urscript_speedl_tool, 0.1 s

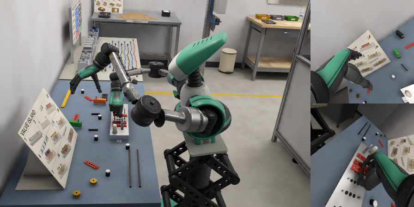R -140 838 1542, 4 100 2, 9 1 -100, 7, tips 18 31 107, 19 61 108, 6 45 63, -10 43 56, -22 42 51. L -272 595 1321, 0 100 0, 100 0 9, 96, tips 15 12 123, 21 -106 124, 4 -106 125, -13 -107 122, -28 -104 102. Base. Camera 897, 3 44 90, 100 -7 0

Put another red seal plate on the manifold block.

speedl(in_tool([-0.014, -0.003, 0.020, 0.10, 0.06, -0.02]), a=5) # right
rq_move(255) # right
set_thumb([0.000, 0.000, 0.000]) # right
set_index([0.000, 0.000, 0.000]) # right
set_middle([0.000, 0.000, 0.000]) # right
set_ring([0.000, 0.000, 0.000]) # right
set_little([0.000, 0.000, 0.000]) # right
speedl(in_tool([0.000, 0.000, 0.000, 0.00, 0.00, 0.00]), a=5) # left
rq_move(0) # left
set_thumb([0.000, 0.000, 0.000]) # left
set_index([0.000, 0.000, 0.000]) # left
set_middle([0.000, 0.000, 0.000]) # left
set_ring([0.000, 0.000, 0.000]) # left
set_little([0.000, 0.000, 0.000]) # left
set_base([0.000, 0.000, 0.00])
